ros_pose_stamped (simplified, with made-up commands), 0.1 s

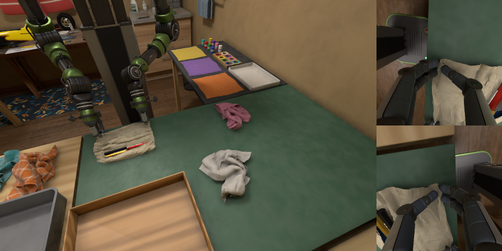R 311 -158 17, -5 0 -100, -100 4 5, 4, tips 0 -11 145, 12 10 147, -12 10 147. L 301 62 18, -5 0 -100, 100 3 -5, 4, tips 0 12 145, 12 -10 147, -12 -10 147. Base. Camera 986 84 600, -69 21 -70, 32 95 -4
right_pose: {position: {x: 0.3112, y: -0.1582, z: 0.0174}, orientation: {x: 0.692, y: -0.722, z: -0.016, w: 0.017}}
right_gripper: {position: 0.0040}
right_thumb: {thumb_x: 0.0000, thumb_y: -0.0111, thumb_z: 0.1452}
right_index: {index_x: 0.0115, index_y: 0.0100, index_z: 0.1466}
right_middle: {middle_x: -0.0115, middle_y: 0.0101, middle_z: 0.1467}
left_pose: {position: {x: 0.3011, y: 0.0623, z: 0.0176}, orientation: {x: -0.695, y: -0.718, z: 0.019, w: 0.019}}
left_gripper: {position: 0.0045}
left_thumb: {thumb_x: 0.0000, thumb_y: 0.0118, thumb_z: 0.1452}
left_index: {index_x: 0.0115, index_y: -0.0098, index_z: 0.1467}
left_middle: {middle_x: -0.0115, middle_y: -0.0098, middle_z: 0.1468}
base: {forward: 0.0000, left: 0.0000, turn_left: 0.000}

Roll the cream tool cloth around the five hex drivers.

right_pose: {position: {x: 0.3103, y: -0.1584, z: 0.0161}, orientation: {x: 0.692, y: -0.722, z: -0.017, w: 0.018}}
right_gripper: {position: 0.0000}
right_thumb: {thumb_x: 0.0000, thumb_y: -0.0071, thumb_z: 0.1452}
right_index: {index_x: 0.0115, index_y: 0.0050, index_z: 0.1466}
right_middle: {middle_x: -0.0115, middle_y: 0.0051, middle_z: 0.1467}
left_pose: {position: {x: 0.3006, y: 0.0626, z: 0.0167}, orientation: {x: -0.695, y: -0.718, z: 0.019, w: 0.020}}
left_gripper: {position: 0.0000}
left_thumb: {thumb_x: 0.0000, thumb_y: 0.0078, thumb_z: 0.1452}
left_index: {index_x: 0.0115, index_y: -0.0048, index_z: 0.1467}
left_middle: {middle_x: -0.0115, middle_y: -0.0038, middle_z: 0.1468}
base: {forward: 0.0000, left: -0.0003, turn_left: 0.000}
